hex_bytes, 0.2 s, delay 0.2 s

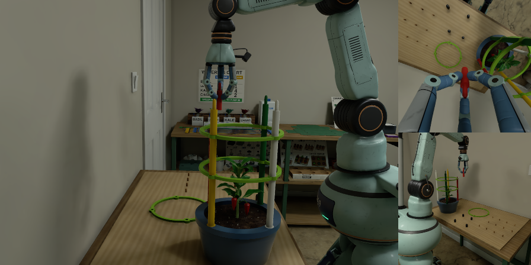R 62 77 1012, 0 100 1, -10 1 -99, 11, tips 0 -13 146, 12 7 146, -12 7 146. Base. Camera 1257, 0 19 98, 100 -2 0

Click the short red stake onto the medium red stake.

7A1A037CE800800800FFF8008008007F27FF7FE800800800800800800
